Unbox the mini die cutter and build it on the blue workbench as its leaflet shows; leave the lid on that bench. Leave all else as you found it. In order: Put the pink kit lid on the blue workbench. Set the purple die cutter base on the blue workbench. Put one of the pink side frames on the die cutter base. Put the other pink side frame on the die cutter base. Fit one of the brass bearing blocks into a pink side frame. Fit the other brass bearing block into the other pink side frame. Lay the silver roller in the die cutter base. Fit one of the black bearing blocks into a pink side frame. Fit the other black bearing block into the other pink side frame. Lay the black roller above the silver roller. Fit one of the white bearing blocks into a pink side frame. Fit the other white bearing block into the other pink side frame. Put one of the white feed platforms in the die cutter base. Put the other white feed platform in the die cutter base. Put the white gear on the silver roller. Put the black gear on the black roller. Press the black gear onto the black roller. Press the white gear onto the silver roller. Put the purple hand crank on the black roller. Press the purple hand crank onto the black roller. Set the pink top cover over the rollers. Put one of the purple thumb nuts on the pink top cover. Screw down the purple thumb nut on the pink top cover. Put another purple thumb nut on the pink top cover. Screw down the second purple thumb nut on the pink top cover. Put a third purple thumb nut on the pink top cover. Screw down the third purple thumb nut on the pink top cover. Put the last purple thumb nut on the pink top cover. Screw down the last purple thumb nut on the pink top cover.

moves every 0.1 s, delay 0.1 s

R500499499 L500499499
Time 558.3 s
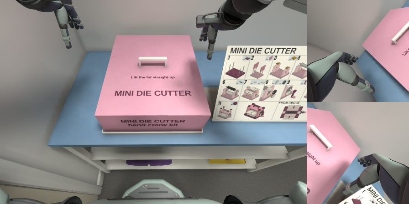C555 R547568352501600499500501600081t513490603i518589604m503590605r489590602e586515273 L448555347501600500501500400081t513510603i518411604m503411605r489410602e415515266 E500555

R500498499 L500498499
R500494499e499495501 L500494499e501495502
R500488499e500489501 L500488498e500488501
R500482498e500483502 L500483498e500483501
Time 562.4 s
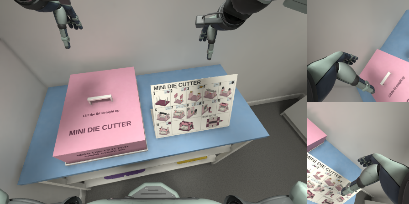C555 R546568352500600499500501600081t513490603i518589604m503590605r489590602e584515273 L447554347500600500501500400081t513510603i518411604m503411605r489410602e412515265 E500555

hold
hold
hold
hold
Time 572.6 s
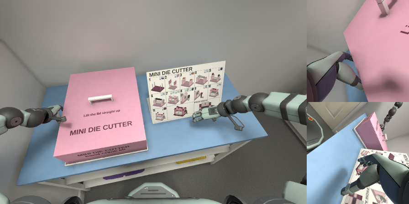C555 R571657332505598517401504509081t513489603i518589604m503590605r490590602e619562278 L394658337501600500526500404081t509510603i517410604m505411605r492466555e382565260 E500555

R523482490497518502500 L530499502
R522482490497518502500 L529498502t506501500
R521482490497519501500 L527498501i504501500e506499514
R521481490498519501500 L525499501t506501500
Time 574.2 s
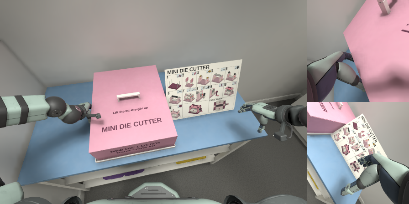C555 R603626316501600500462500593081t513489603i518589604m503590605r490590602e631585233 L428657341501600501526500403081t513512603i520418606m505411605r492466555e396560283 E500555

R507495496499505501500e500499498 L526499502
L524499502
L517499501t504499500i503503501
hold
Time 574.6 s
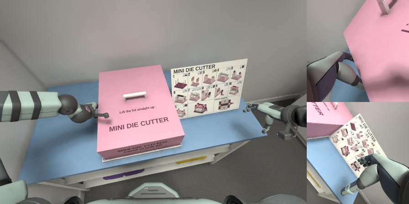C555 R604625315501600499466501594081t513489603i518589604m503590605r490590602e630586232 L435658341501600501526500403081t514512603i520419606m505411605r492466555e400560288 E500555

Li502503501
R502500499 Lt504499500
hold
Lt504500500
L505498499499501501500
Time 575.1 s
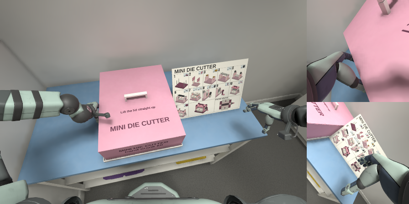C555 R604625315501600499466501594081t513489603i518589604m503590605r490590602e631586232 L435658341501600501526500403081t514510603i519419606m505411605r492466555e401559288 E500555

L498493497i503502500
L492486496t503501499i503501500
R501500498 L491475496
L495465498t497493502i499501500m500502500e493482486
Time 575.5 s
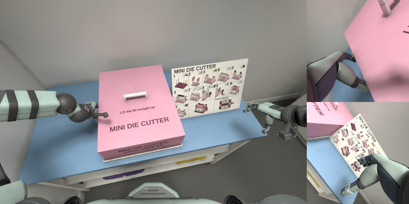C555 R603625315501600499466501594081t513489603i518589604m503590605r490590602e630586232 L432654340501600500525500403081t517510603i522421607m505411605r492466555e397556284 E500555

L505461502t495489502i498501499m500505500e500482493
L515463507500501500500t496486502i498504499m500508500e511480503
L530473513500503501500t498487500i499506499m500510500e525480517
L542483518500504501500t499489500i500509499m500511500
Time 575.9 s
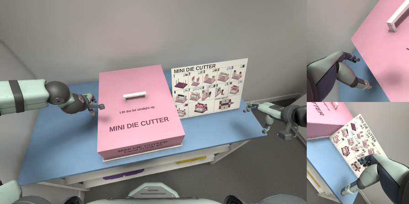C555 R604625315501600499466501594081t513489603i518589604m503590605r490590602e630585233 L436638343500600500524500403066t513498605i520424606m505417605r492466555e401548285 E500555

L548488521500504500500t500490500i500510500m500511500
L548489521500504500500t500494500i500505500m500511500
L547489520500504500500t500495500i500505500m500511500
L546488519500504500500t500497500m500505500
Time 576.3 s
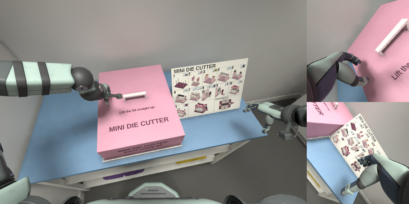C555 R603625315501600499466501594081t513489603i518589604m503590605r490590602e629586232 L456633351500600500518500402044t513488605i520433605m505430605r492466555e419543296 E500555

L545489519501504500500t500501500i500501500
L543490518501504500500t501480495i499511498m500509497r500500499e536503514
L534492515500503500500t500499500i500501500m500502500r500500501
L523494510500502500500t501490498i499506499m500506499r500500499
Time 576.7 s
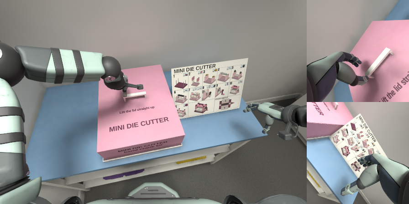C555 R603625315501600499466501594081t513489603i518589604m503590605r490590602e629586232 L476629360500600500512500401027t513479603i520440605m505438604r492466555e434543302 E500555

L511497504t500508502i500496501m500497502r500500501
Lt500506501m500498501
hold
L498499499
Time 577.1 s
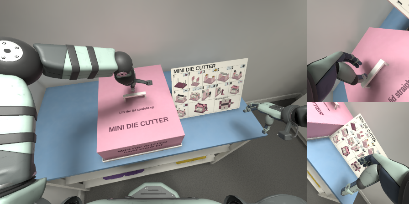C555 R603625315501600499466501594081t513489603i518589604m503590605r490590602e629586232 L480628361499600500511500401033t513483605i520438605m505437605r492466556e437543302 E500555

hold
hold
L498499499
hold
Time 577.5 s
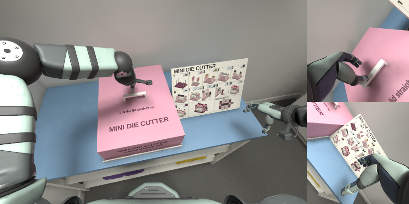C555 R603625315501600499466501594081t513489603i518589604m503590605r490590602e629586232 L480628362499600500511500401035t513485605i520437605m505436605r492466556e437543302 E500555

hold
hold
hold
L500510497500501499500
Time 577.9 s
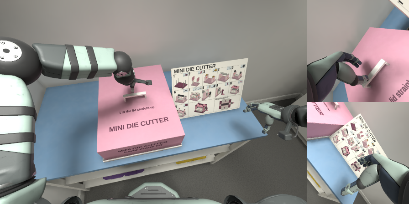C555 R603625315501600499466501594081t513489603i518589604m503590605r490590602e629586232 L480628362500600500511500401036t513485605i520437605m505436605r492466556e437543302 E500555

L500520496500501498500
L500523497
L500521498
L500519498
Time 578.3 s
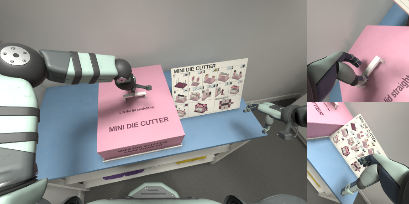C555 R603625315501600499466501594081t513489603i518589604m503590605r490590602e629586232 L481637361501600500510499401036t513485605i520437605m505436605r492466556e437548304 E500555

L499516498
L499509498
hold
hold
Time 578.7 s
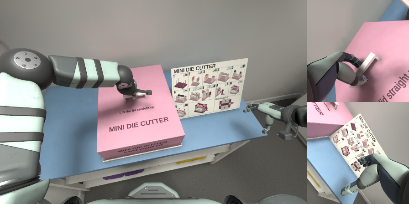C555 R603625315501600499466501594081t513489603i518589604m503590605r490590602e629586232 L481641360501600500510500401035t513485605i520437605m505436605r492466556e437551305 E500555

Lt500497500i500502500m500502500
Lt500494500i500505500m500505500
Li500505500m500505500
Lt500495500i500505500m500506500
Lt500495500i500506500m500506500
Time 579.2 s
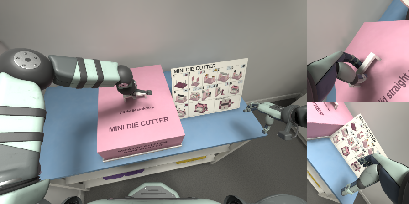C555 R603625315501600499466501594081t513489603i518589604m503590605r490590602e629586232 L481641360501600500510500401025t513479605i520442605m505442606r492466556e437551305 E500555

Lt500496500i500506500m500506500
Lt500496500i500506500m500506500
Lt500496500i500506500m500506500
Lt499500500i500506500m500506500
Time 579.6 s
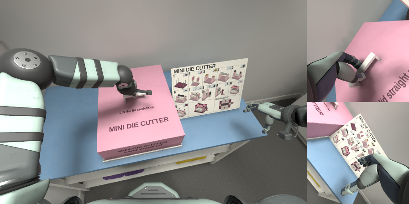C555 R603625315501600499466501594081t513489603i518589604m503590605r490590602e629586232 L481641360501600500510500401014t513475605i520448606m505449606r492466556e437551305 E500555

Li500501500m500506500
L499500499t500491498i499505498m500504498r500500499
Lt502476492i498510496m499508495r500500498
Lt504466484i497516493m499513491r500500497
Lt504465482i497517492m499515491
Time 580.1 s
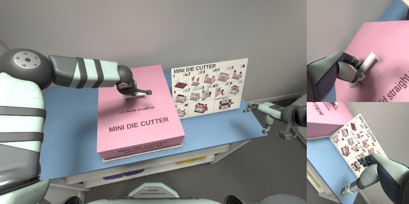C555 R603625315501600499466501594081t513489603i518589604m503590605r490590602e629586232 L481641360501600500510499401011t513474605i520450606m505452605r492466555e437551305 E500555

Lt504465482i497518492m498516491r500500498
Lr500500498
Li500519492r500500498
Lr500500498
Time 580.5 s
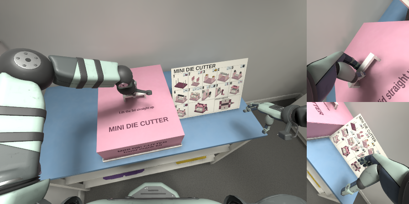C555 R603625315501600499466501594081t513489603i518589604m503590605r490590602e629586232 L481641361501600500510500400010t512473604i514451605m505451605r492466552e437551305 E500555

hold
L500497499i496518492r500500498
L500487499
L500475498
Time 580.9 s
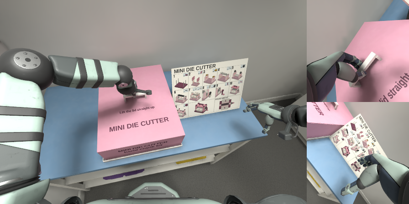C555 R603625315501600499466501594081t513489603i518589604m503590605r490590602e629586232 L481641360501600499510499401010t515474605i524451606m507452605r492466550e438550305 E500555

L500465498t501465482i493517493r500499498
L499459498e494481491
L499457498
L499458499
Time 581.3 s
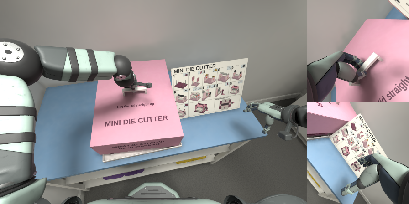C555 R603625315500600499466501594081t513489603i518589604m503590605r490590602e629586232 L481626360501600500510500401010t514474605i525453605m507452605r492465548e435541301 E500555

L499458499t504465482r500499499
L498458499
L492460497
L484464496
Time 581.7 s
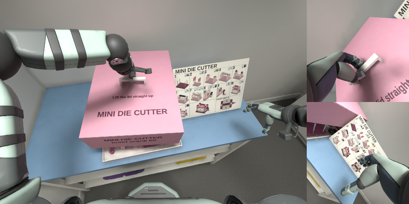C555 R603625315500600499466501594081t513489603i518589604m503590605r490590602e629586232 L480608360501600500510500401010t514475605i525453605m507452605r492464547e433532295 E500555

L469476493499500499500
L456488492t506465481i492515492
L450497491e459505484
L450499491t510465481m497518490
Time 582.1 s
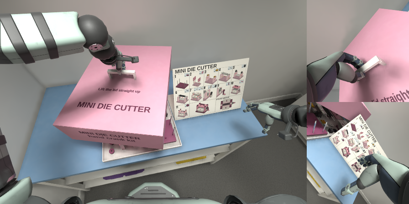C555 R603625315500600499466501594081t513489603i518589604m503590605r490590602e629585232 L466600358502600499510499401009t510474604i524455605m507450606r492464547e419530288 E500555

L450499491
L451499491
L452499491t512464482i492514493
L452499491
